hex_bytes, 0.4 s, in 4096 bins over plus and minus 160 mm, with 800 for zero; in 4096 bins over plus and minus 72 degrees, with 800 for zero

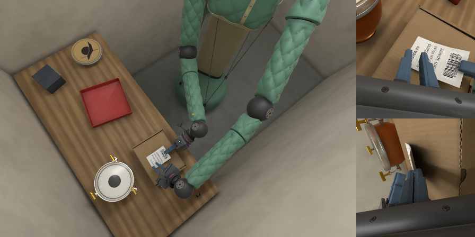R 40 1082 128, -73 49 -48, 40 87 27, 0. L -15 1074 50, -60 64 48, 62 0 78, 14. Base. Camera 2002, 9 96 27, 100 -9 0

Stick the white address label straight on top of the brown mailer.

7FE8D18498027FE806FFF72781D9357FE803809DFF800800800
